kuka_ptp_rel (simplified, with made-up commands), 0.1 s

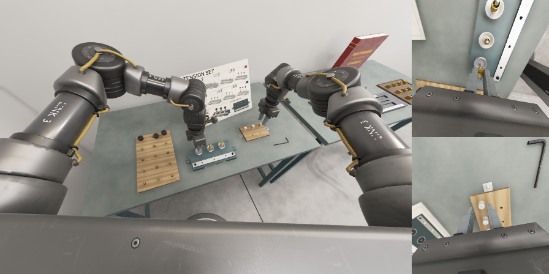R joints 89 14 -128 40 -62 27 14, 677 -307 57, 0 0 -100, -94 -33 0, 29. L joints 94 6 -112 99 -68 1 112, 473 50 90, 0 0 -100, -95 -33 0, 13. Torso joints 808. Base. Camera 123 2 644, 59 2 -81, 3 -100 0

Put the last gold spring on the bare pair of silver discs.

R: PTP_REL {A1 0.09, A2 -0.09, A3 -0.07, A4 -0.09, A5 -0.10, A6 0.13, A7 -0.03}
L: PTP_REL {A1 -0.87, A2 0.06, A3 0.03, A4 -0.56, A5 -0.05, A6 -0.63, A7 -0.57}
L: GRIP(0.0)
SET_torso({t1 -1.2})
